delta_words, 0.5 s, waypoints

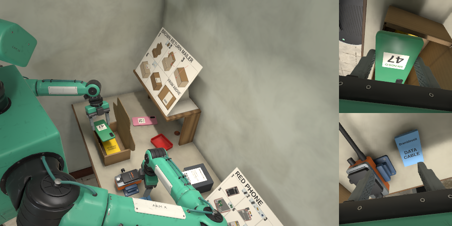R 20 1005 622, -16 99 0, 24 4 -97, 79. L -233 988 948, 18 95 -27, 82 1 57, 71. Camera 1106, 9 67 74, 99 -13 0

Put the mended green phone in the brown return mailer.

R right 32 down 31 near 24 tipnear 3 ccw 10 tipleft 2 L right 39 down 2 near 26 tipaway 1 cw 8 tipleft 1 close 12
